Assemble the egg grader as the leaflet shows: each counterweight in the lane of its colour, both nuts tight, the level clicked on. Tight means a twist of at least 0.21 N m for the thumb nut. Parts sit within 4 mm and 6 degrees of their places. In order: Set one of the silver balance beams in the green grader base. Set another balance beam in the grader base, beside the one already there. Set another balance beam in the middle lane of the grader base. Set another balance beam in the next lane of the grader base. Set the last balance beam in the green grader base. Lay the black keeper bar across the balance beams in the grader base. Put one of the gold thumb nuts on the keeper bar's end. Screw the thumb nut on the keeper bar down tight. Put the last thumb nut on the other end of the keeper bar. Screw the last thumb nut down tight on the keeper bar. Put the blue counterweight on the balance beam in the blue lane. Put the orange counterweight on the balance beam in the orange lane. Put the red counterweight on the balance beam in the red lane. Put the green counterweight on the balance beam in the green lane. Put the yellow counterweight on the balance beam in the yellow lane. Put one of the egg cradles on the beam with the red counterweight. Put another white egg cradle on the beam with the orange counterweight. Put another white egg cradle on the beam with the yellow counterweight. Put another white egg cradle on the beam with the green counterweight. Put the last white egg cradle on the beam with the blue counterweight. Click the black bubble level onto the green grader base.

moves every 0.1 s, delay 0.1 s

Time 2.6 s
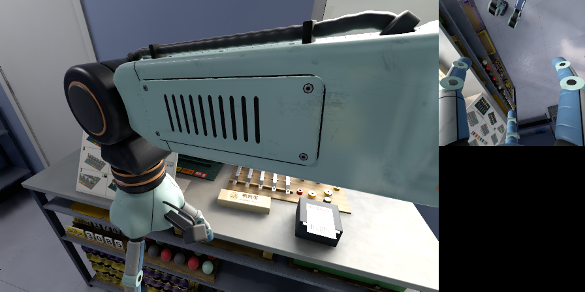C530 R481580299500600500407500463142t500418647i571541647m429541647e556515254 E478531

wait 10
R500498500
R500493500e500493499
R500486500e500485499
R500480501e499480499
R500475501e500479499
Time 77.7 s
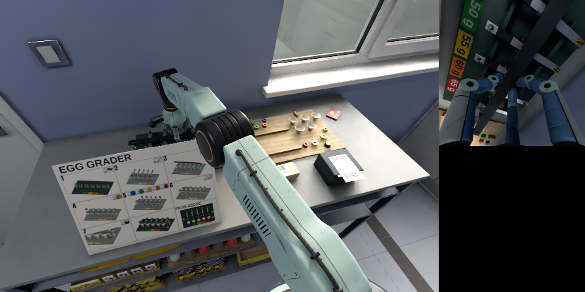C548 R461654402497600504482496598020t500476647i512508644m488509644e508581326 E485548

R502504499500500502500
R501503500499500502500
R501502500
R501502500500500501500
hold
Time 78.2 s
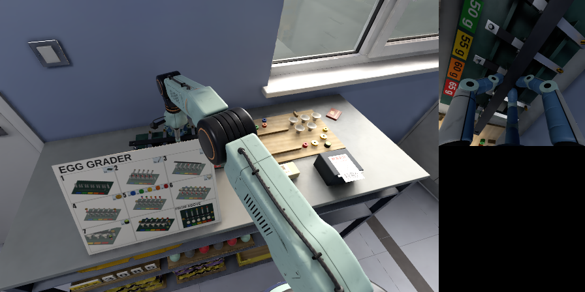C548 R461656401495600503482496598020t500476647i512508644m488509644e509579326 E485548

R500500500
R499500500
R498501500
R499501500499500501500
R500501500
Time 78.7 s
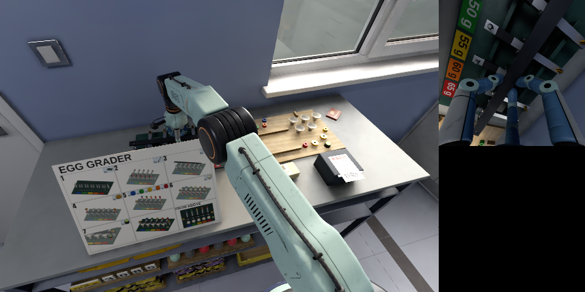C548 R461656402494600504482495598020t500476647i512508644m487509644e509579326 E485548

hold
hold
R500500500
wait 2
R500500501
R501501501501501499500
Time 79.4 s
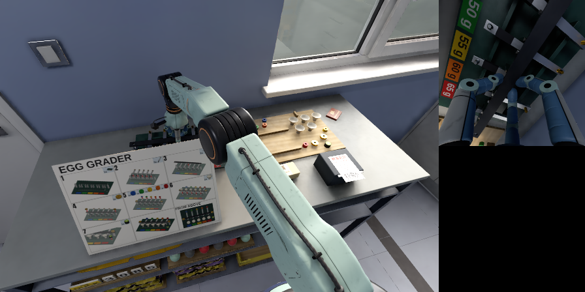C548 R461657402493600503482496598020t500476647i512508644m487509644e510580327 E485548

R501502501
R500501500500500499500
R500502500500500498500
R500502500
R500502500500500499500
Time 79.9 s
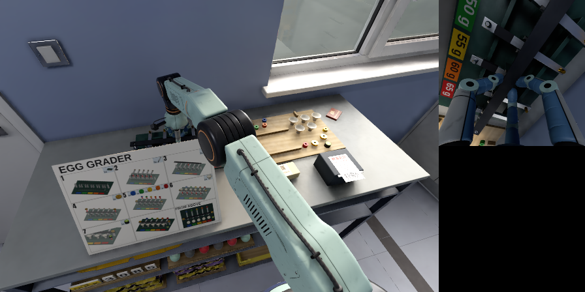C548 R461658402496600504483496598020t500476647i512508644m487508644e509581327 E485548

R499502500
R499503499
R500503499
R500505500
R500505501
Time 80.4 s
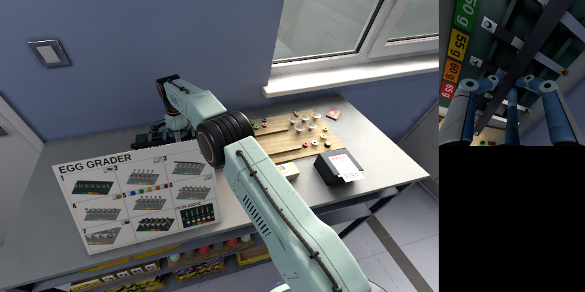C548 R461660402496600503483496598020t500476647i512508644m487508644e509582327 E485548

hold
R500501500
hold
hold
Rt500511495i499496499m500496499
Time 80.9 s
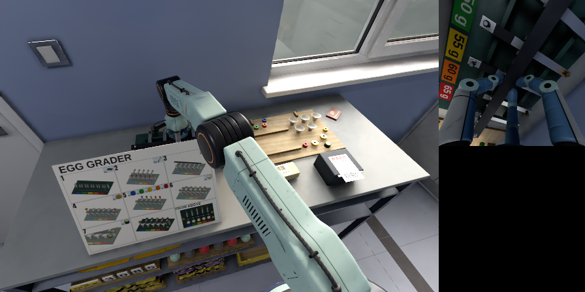C548 R461660402496600504483496598020t500476647i513508644m488509644e509583327 E485548

R500500500t500504499i500498500m500498500
Rt500499500i501500500m499500500
R500497501t500496500i503501500m497501500
R500490500i504501500m496501500
R501481500t500501500i501500500m499500500
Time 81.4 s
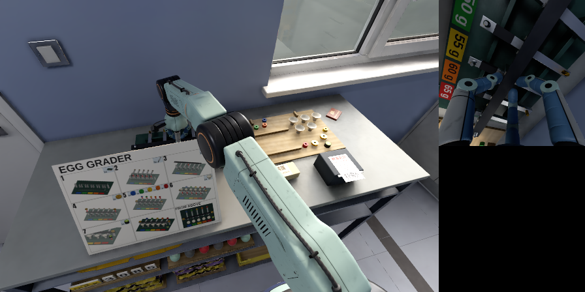C548 R461660402496600503483496598025t500473647i514510644m486510644e509583327 E485548

R508472500t500498500i506503501m495502501
R518468501t500499500i507503501m493503502
R537478501i508504502m492503502
R556491502499501499500m494503502
R564498502m496502501
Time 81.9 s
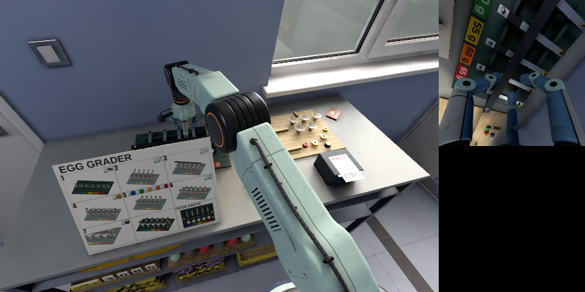C548 R473647403496600504483496598037t500471647i522513646m479513646e514569326 E485548

R565500502i502501501
R566500501
R566500501499501499500i501500500
R565499502
R565500502499501499500
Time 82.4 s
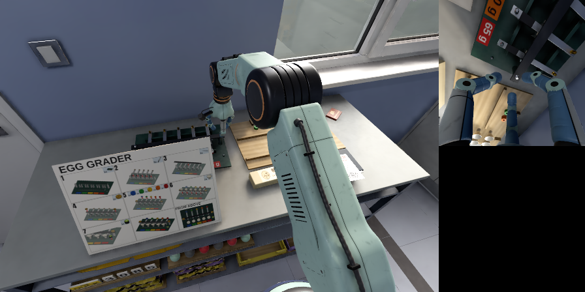C548 R509647404497600503484497599041t500471647i524514647m476514646e532553325 E485548

R565500502
R565500502499501499500
R566500502
R566500502
R565500502499501499500
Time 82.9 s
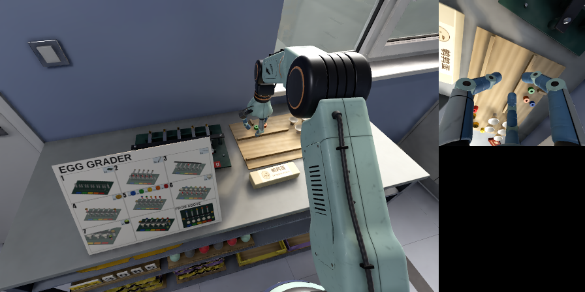C548 R545647405497600502485498599041t500471647i524514647m476514646e549549325 E485548

R565500502
R565500502
R564500502500501499500
R565500502
R566501501499501499500
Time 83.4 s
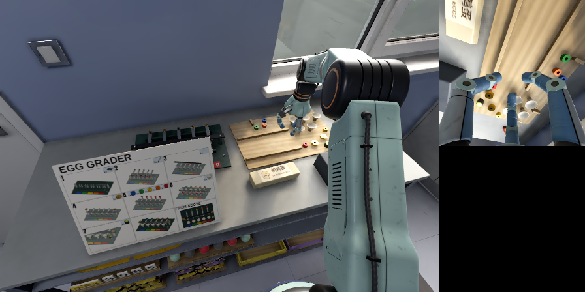C548 R580647406498600501487499599041t500471647i524514647m476514646e566552326 E485548

R563504502
R558510502500501499500
R543522501
R524532500
R510530501500500499500
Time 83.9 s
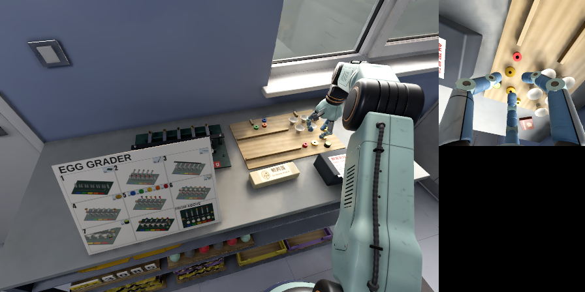C548 R609654407499600500488500599041t500471647i524514647m476514646e581563329 E485548

R502522501
R499511500
hold
R500500500
hold
R500502500
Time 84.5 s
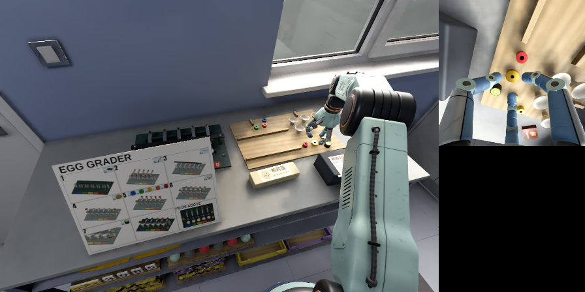C548 R610662407499600500488500599041t500471647i524514647m476514646e583569331 E485548

R500509501
R500516501
R500519501
R500516500t500505500i496498500m504498500
R500511500
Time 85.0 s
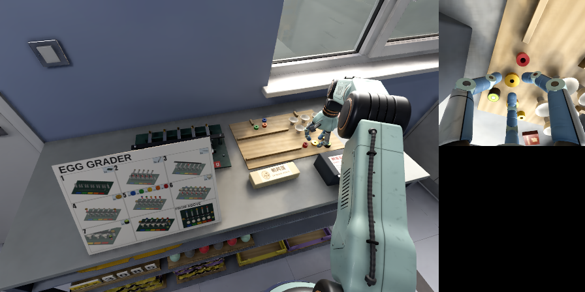C548 R610667408499600500488500599041t500471647i524514647m476514646e584572332 E485548

Rt500505500i496498500m504497500
R500501500t500505500i496497500m504497500
R500501500t500504500i496497500m504497500
Rt500502499i497498499m502499499
Rt500507497i492495496m507496496
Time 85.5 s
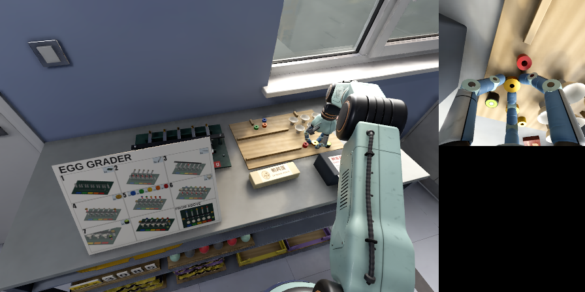C548 R611670408499600500488500599028t500478647i519511647m481511646e584574333 E485548

Rt500512495i486492493m513492493
Rt500514494i483491491m516491492
Rt500514494i483490491m516491492
hold
R500499500
